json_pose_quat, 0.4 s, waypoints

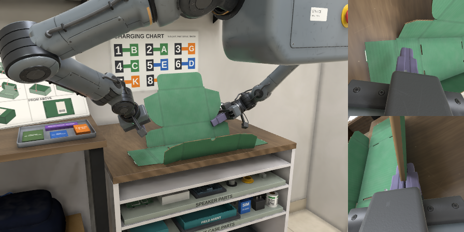R 518 -173 63, 1 93 -36, 96 -11 -26, 6. L 474 177 95, 50 -53 -69, -38 -85 37, 0. Base. Camera -471 575 414, 84 -47 -25, -49 -87 -1
{"right": {"position": [0.518, -0.173, 0.063], "rotation": [0.452, -0.662, -0.490, -0.342], "gripper": 0.006}, "left": {"position": [0.474, 0.177, 0.095], "rotation": [0.246, 0.910, -0.124, 0.310], "gripper": 0.000}, "base": [0.000, 0.000, 0.000]}

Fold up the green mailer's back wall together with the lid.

{"right": {"position": [0.512, -0.184, 0.065], "rotation": [0.362, -0.611, -0.560, -0.427], "gripper": 0.000}, "left": {"position": [0.514, 0.170, 0.075], "rotation": [0.260, 0.910, 0.007, 0.323]}}
